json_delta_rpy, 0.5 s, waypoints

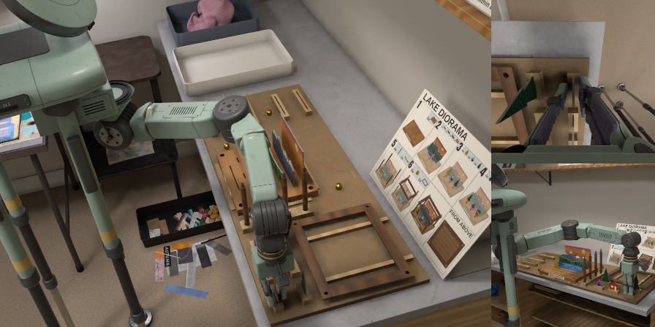R 420 -593 53, 0 0 -100, -99 14 0, 20. Base. Camera 117 -1370 1126, 25 73 -63, 92 -39 -9

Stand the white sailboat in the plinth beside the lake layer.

{"arm": {"position": {"x": -0.2, "y": -0.3, "z": 0.7}, "rotation": {"roll": 0.4, "pitch": -0.3, "yaw": -0.1}, "grip": 0.00}, "base": {"forward": -0.5, "left": -0.3, "turn_left": 0.0}}
